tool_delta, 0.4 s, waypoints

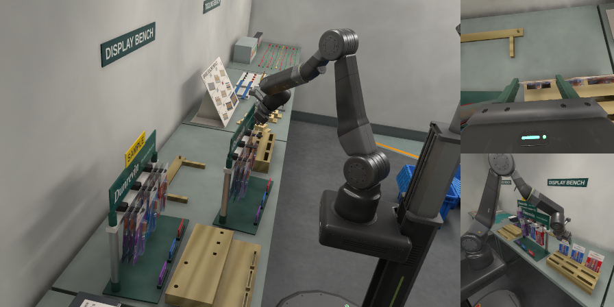R 135 707 1581, -56 82 11, 20 0 98, 77. Base. Camera 880, 5 47 88, 99 -10 0

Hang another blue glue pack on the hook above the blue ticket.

R525500465500500500499 B500500500
